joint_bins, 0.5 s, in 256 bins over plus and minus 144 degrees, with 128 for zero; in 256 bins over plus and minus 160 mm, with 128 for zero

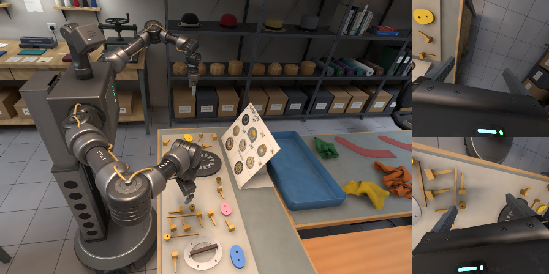R joints 100 66 -103 121 -72 17 126, 402 -345 142, -9 32 -94, -34 88 33, 110. L joints 122 39 -129 88 -73 25 134, 564 387 233, 0 0 -100, 0 100 0, 110. Torso joints 745. Base. Camera 328 -964 904, 20 77 -61, 98 -20 7

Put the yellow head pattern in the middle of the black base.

140 122 114 126 128 125 131 255 128 128 128 128 128 128 128 255 130 128 128 128
